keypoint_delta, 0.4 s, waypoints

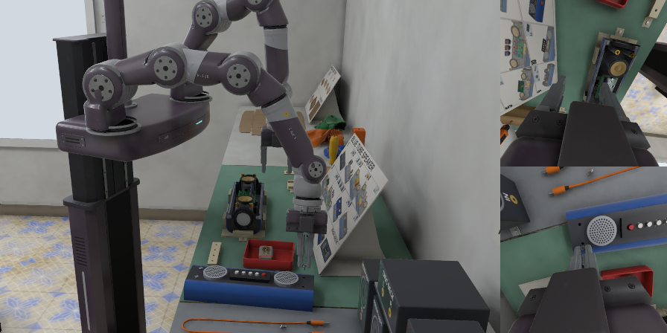R 136 618 1084, -4 96 -27, -99 -1 12, 8. L 85 509 1443, 0 100 0, -100 0 5, 66. Base. Camera 697, 0 33 94, 100 -1 0

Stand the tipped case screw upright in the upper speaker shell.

R501516496495499501504499500 L501500501498500498498501498 B500500500
